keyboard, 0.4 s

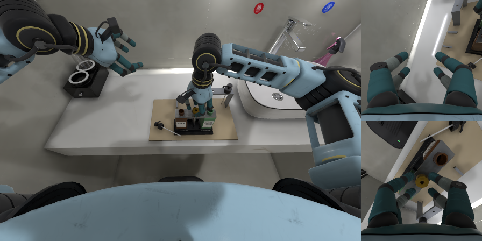R 62 390 282, 0 100 0, -63 0 77, 26, tips 19 -22 131, 19 21 131, -19 21 131, -19 -21 131. L -160 237 379, 43 64 63, 32 54 -78, 51, tips 19 34 131, 19 -34 131, -19 -34 131, -19 34 131. Camera 564, 0 86 50, 100 0 0

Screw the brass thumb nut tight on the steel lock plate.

R> d1 f12 q19 x6 thumb 0 4 0 index 0 -6 0 middle 0 -5 0 ring 0 4 0
